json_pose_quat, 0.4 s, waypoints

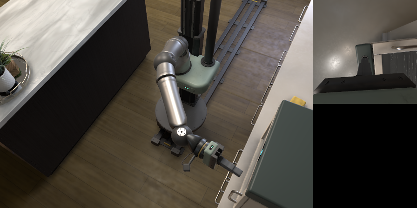R 650 552 303, 13 99 0, -3 0 -100, 0. Camera 998 521 1166, -44 -33 -84, -51 86 -7
{"arm": {"position": [0.650, 0.552, 0.303], "rotation": [0.706, -0.705, 0.056, -0.037], "gripper": 0.000}}

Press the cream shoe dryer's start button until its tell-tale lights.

{"arm": {"position": [0.644, 0.499, 0.303], "gripper": 0.037}}
